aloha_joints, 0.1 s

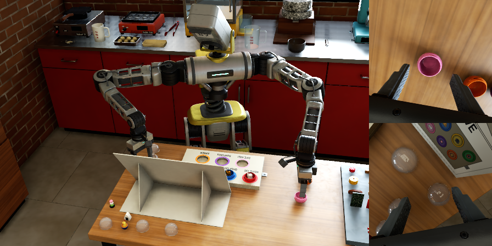R joints 71 92 -87 125 -98 75 -7, 306 -378 914, 2 2 -100, 66 -76 0, 70. L joints 90 28 -108 56 -80 75 -78, 579 238 908, 0 0 -100, -97 26 0, 68. Torso joints 442. Base. Camera 1750 -257 2034, -83 4 -55, 9 99 -7
[1.567, 0.489, -1.888, 0.976, -1.388, 1.310, -1.368, 0.62, 1.241, 1.608, -1.524, 2.176, -1.718, 1.304, -0.129, 0.63, 0.442, 0.000, 0.000, 0.000]

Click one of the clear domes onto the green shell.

[1.567, 0.488, -1.888, 0.975, -1.388, 1.310, -1.369, 0.62, 1.209, 1.642, -1.540, 2.132, -1.730, 1.274, -0.184, 0.63, 0.442, 0.000, 0.000, 0.000]
